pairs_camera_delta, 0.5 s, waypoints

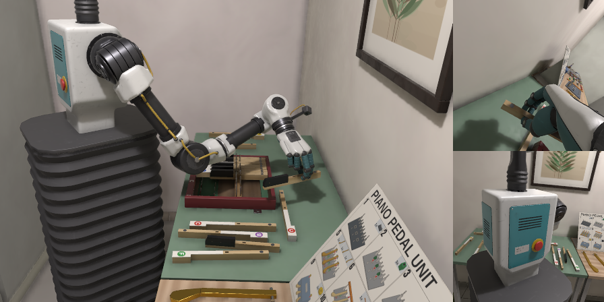R 234 70 1191, 16 94 29, 35 22 -91, 8, tips 15 36 124, 24 59 125, 6 59 125, -10 42 56, -22 42 51. Base. Camera 665, 2 -91 -42

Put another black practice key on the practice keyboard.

position x=-13 y=-40 z=+88 rotation rx=+0.5 ry=-5.7 rz=-1.9 grip=-8 thumb thumb_x=+1 thumb_y=+12 thumb_z=-4 index index_x=-1 index_y=-5 index_z=-2 middle middle_x=+0 middle_y=-5 middle_z=-2 ring ring_x=+0 ring_y=+0 ring_z=+0 little little_x=+0 little_y=+0 little_z=+0 | base forward=+0 left=+0 turn_left=+0.0
